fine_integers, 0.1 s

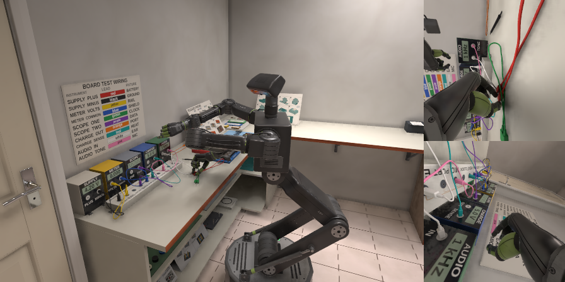R 647 -102 193, 94 -2 -34, 7 99 12, 10, tips 15 29 124, 15 65 125, 6 44 75, -10 40 66, -22 39 60. L 423 0 20, 47 52 -71, -80 60 -9, 3, tips 15 -34 124, 16 -59 125, 6 -43 75, -10 -40 67, -22 -39 60. Base. Camera 91 1328 665, 16 -93 -32, -99 -16 -2
64702,-10198,19289,1479,19154,712,1017,1469,2898,12413,1505,6456,12496,613,4373,7463,-993,4022,6620,-2162,3892,5967,42320,12,2003,-11090,21204,3404,270,1530,-3358,12414,1576,-5912,12464,628,-4344,7470,-984,-4005,6655,-2159,-3905,5997,0,0,0

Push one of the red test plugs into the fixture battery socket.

64725,-10216,19270,1481,19148,716,997,1457,2882,12408,1468,6477,12496,649,4372,7439,-996,4025,6610,-2095,3896,5949,42311,-24,2018,-11074,21234,3416,368,1478,-3387,12456,1574,-6068,12516,624,-4333,7468,-984,-4005,6665,-2142,-3907,6005,-7,-3,-1
